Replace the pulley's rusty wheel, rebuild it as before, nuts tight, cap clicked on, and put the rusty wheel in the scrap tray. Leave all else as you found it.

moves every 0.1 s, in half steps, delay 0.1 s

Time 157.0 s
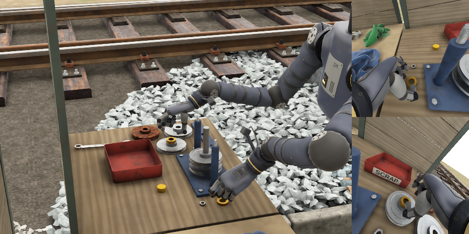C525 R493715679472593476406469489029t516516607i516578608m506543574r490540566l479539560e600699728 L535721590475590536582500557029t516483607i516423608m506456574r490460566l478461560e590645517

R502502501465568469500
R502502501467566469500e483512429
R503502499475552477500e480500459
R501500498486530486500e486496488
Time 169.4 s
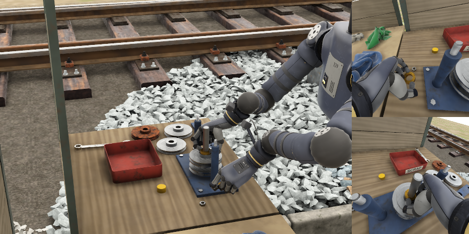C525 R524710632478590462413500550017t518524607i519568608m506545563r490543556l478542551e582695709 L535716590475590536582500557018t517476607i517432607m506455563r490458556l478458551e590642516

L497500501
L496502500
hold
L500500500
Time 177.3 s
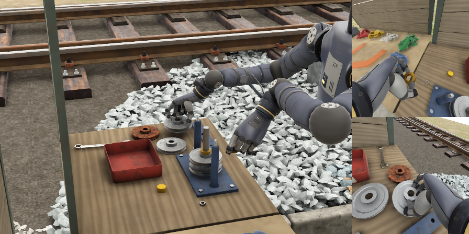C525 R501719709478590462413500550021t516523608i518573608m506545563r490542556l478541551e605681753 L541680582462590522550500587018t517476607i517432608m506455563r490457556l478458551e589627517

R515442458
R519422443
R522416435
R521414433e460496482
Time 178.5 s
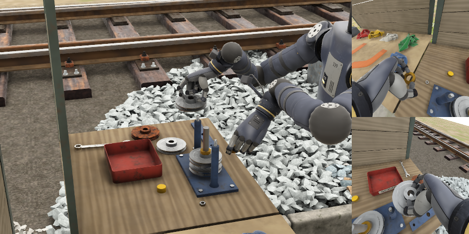C525 R513678668478590462414500550021t516523608i518573608m506545563r490542556l478542551e579681734 L541679582462590522550500587018t517476607i517432608m506455563r490457556l478458551e589627517

R531494401e462508422
R531500401e467508420
R530502404e475508419
R530502411e479504423
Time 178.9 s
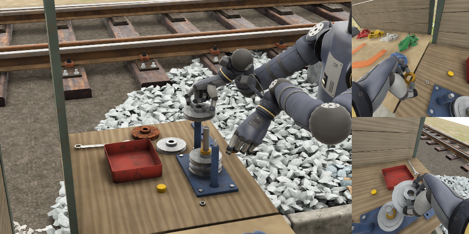C525 R520678646478590462413500550021t517523608i518573608m506545563r490543555l478542550e571683717 L541680582462590522550500587018t517476607i517432608m506455563r490457556l478458551e589627517

R526500420e484500433
R518498449e486496460
R511496478e490492487
R503494497e493492501
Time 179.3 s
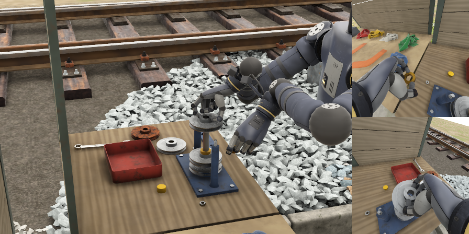C525 R524680631478590462413500550021t518523608i517573608m506545563r490543555l478542550e567683703 L541680582462590522550500587018t517476607i517432608m506455563r490457556l478458551e589627517

Re497496503
hold
hold
R504498501
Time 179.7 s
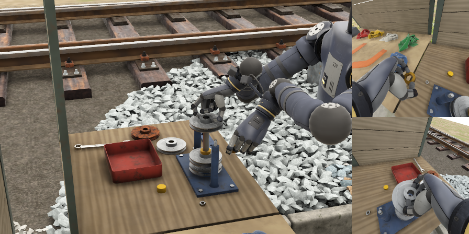C525 R524680631478590462413500550021t518523608i517573608m506545563r490543555l478542550e567682703 L541679582462590522550500587018t517476607i517432608m506455563r490457556l478458551e589627517

R505504504
R504508506
R502506505 Lt501484493i503516493
R501504503
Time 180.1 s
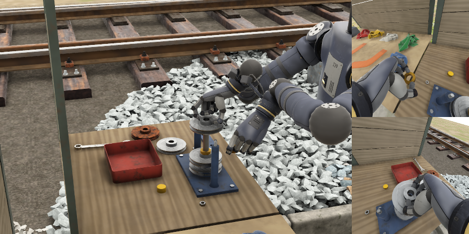C525 R524682632478590462413500550021t518523608i517573608m506545563r490543555l478542550e568683704 L541679582462590522550500587018t517476607i517432608m506455563r490457556l478458551e589627517

R502504501
R504502501
R504498501
hold
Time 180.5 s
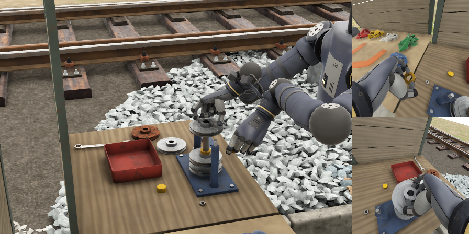C525 R524684632478590462413500550021t518523608i517573608m506545563r490543555l478542550e569684705 L541680582462590522550500587018t517476607i517432608m506455563r490457556l478458551e589627517

R502494501
hold
hold
R504510501
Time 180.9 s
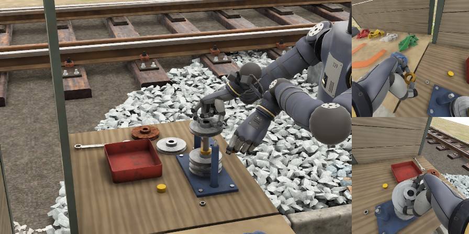C525 R524684632478590462413500550021t518523608i517573608m506545563r490543555l478542550e569684705 L541679582462590522550500587018t517476607i517432608m506455563r490457556l478458551e589627517

R504526501t503533480i506466480
R502532501e514512514
R502530501e512510513
R504532501e513512512
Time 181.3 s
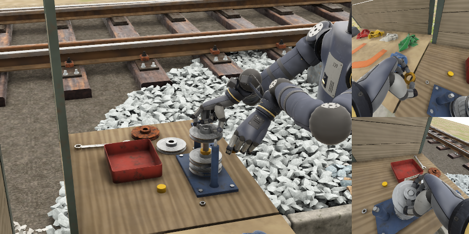C525 R524690632478590462413500550020t516524608i517574608m506545563r490543555l478542550e571686706 L541679582462590522550500587018t517476607i517432608m506455563r490457556l478458551e589627517

R501534503t505532480i507465478e515512510
R501532503e513510510
R504530501e513510510
R502526501e510510506
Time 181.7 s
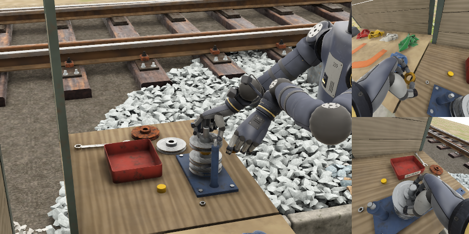C525 R525700632478590462413500550020t518524608i516574608m506545563r490543555l478542550e576690709 L541679582462590522550500587018t517476607i517432608m506455563r490457556l478458551e589627517

R502518501e507506505
R501508503e505502504
R502500501e501500503
Re499500502
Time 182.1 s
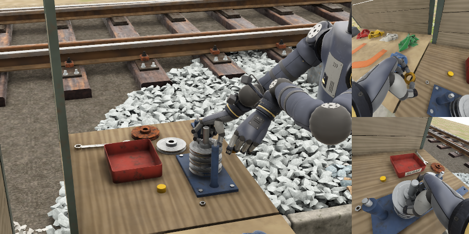C525 R525703632478590462413500550020t518524608i516574608m506545563r490543555l478542550e577691710 L541679582462590522550500587018t517476607i517432608m506455563r490457556l478458551e589627517

hold
hold
R500502500t501518492i504479492
R500502500500502500500t499500500i500499500
R502500501t500499500i500502500
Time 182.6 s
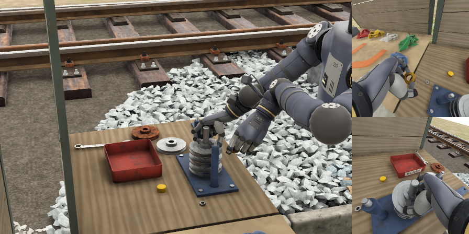C525 R524703632477590462414500551021t517523608i517573609m506545563r490543555l478542550e577691710 L541679582462590522550500587018t517476607i517432608m506455563r490457556l478458551e589627517

R502494501t500498500i499504500
R500472500501498498500t500497500i499504500
R500446500t498493500i499505502m500499503r500499502l500499501
R502428501i500502499m500500506r500498506l501498505e468474483
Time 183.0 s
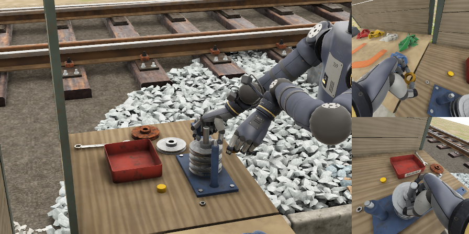C525 R524697632478590462413500550028t517519608i516579609m506544564r490542556l478542551e575689708 L541679582462590522550500587018t517476607i517432608m506455563r490457556l478458551e589627517

R500422504t499496499m500499507r500499505l500499504e465468484
R496428522t500499499i500499498m500500506r500499503l501499506e471470501
R490442548500500500500m500500505r500499505l501499504
R482466577l501499504
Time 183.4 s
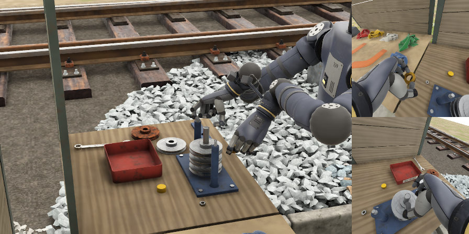C525 R524683635478590462413500550031t516515607i516579608m506544571r490541561l478540556e570684707 L541680582462590522550500587018t517476607i517432608m506455563r490457556l478458551e589627517

R476490596m500500502r500500504 L499498508
R472508601m500500501e534494591 L491502533
R469518599e541492590 L479506563
R462536590e548496580 L470508585
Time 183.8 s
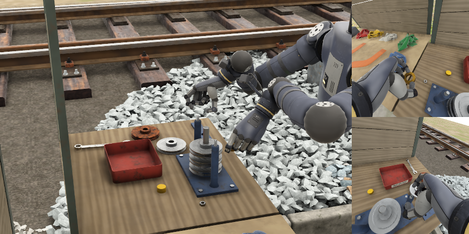C525 R518682655478590462413500550031t516515607i516579608m506544574r490540566l479539559e573682723 L540680587462590522550500587018t517476607i517432608m506455563r490457556l478458551e586627519

R454556576 L466508594t501486494i502515494
R450572560 L467508599t501491495i502510496r500500499
R450580544 L467508599t501490495i502511495e440508601
R452584534 L468508597t500491496i502510496e450506596
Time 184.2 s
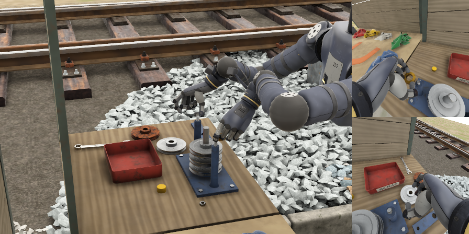C525 R506697672479590462413501550031t516515607i516579608m506544574r490540566l479539559e585683738 L531682610462590522550500587017t518476607i517432608m506455563r490457556l478458551e566629544

R451588530 L468508595t500490495i502511495e460508594
R453584526 L470508591t500488495i502513495e468508591
R458574524 L474506580t500487494i502514494e477506579
R475546514 L484502552t500485494i503516493
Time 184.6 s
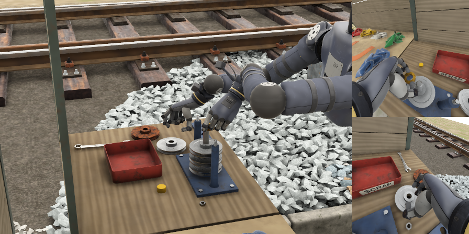C525 R497713678479590462413501550031t516515607i516579608m506544574r490540566l479539559e587685738 L525684628462590521550500587017t518476607i517432609m506455563r490457556l478458551e560631559

R490520503 L494500521t500484493i503516492
Lt500486494i503515493
R501500498 Lt500491496i501510496
R500500500 L500500500t499493497i500508497
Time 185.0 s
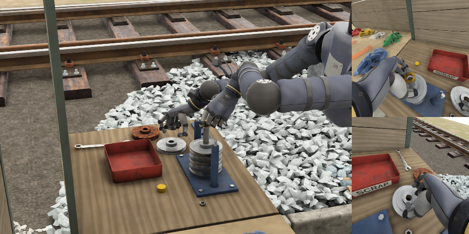C525 R495717679478590462413500550031t516515607i516579608m506544574r490540566l479539559e588687738 L523684633462590522550500587017t518476607i518432609m506455563r490457556l478458551e558631566

Li500508497
hold
hold
L503498497
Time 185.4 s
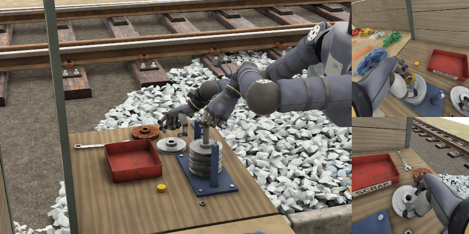C525 R495718679478590462413500550031t516515607i516579608m506544574r490540566l479539559e588687738 L523684633462590522550500587017t517476607i517432609m506455563r490457556l478458551e558631566

hold
L500498500
hold
hold
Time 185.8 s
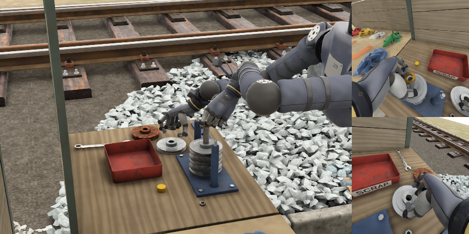C525 R495718679478590462413500550031t516515607i516579608m506544574r490540566l479539559e588687738 L523684633462590522550500587017t517476607i517432609m506455563r490457556l478458551e558631566

hold
R500518500
R500536500
R501542498e509506495
R499536497
